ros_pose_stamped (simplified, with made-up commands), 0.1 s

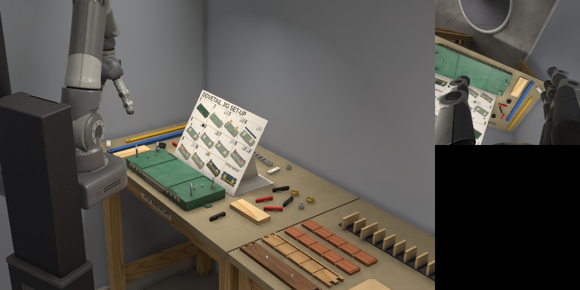R 473 270 304, 0 0 -100, 0 100 0, 152, tips 0 -92 176, 30 90 178, 0 90 178, -30 90 178. Base. Camera -1040 -1181 1053, 77 50 -40, 55 -84 0
pose: {position: {x: 0.4733, y: 0.2701, z: 0.3038}, orientation: {x: 0.000, y: 1.000, z: -0.001, w: 0.000}}
gripper: {position: 0.1523}
thumb: {thumb_x: 0.0000, thumb_y: -0.0924, thumb_z: 0.1760}
index: {index_x: 0.0303, index_y: 0.0901, index_z: 0.1782}
middle: {middle_x: 0.0000, middle_y: 0.0902, middle_z: 0.1782}
ring: {ring_x: -0.0303, ring_y: 0.0902, ring_z: 0.1782}
base: {forward: 0.0000, left: 0.0000, turn_left: 0.000}

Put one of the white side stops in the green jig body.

pose: {position: {x: 0.4745, y: 0.2686, z: 0.3037}, orientation: {x: 0.000, y: 1.000, z: 0.000, w: 0.000}}
base: {forward: 0.0000, left: 0.0000, turn_left: 0.029}
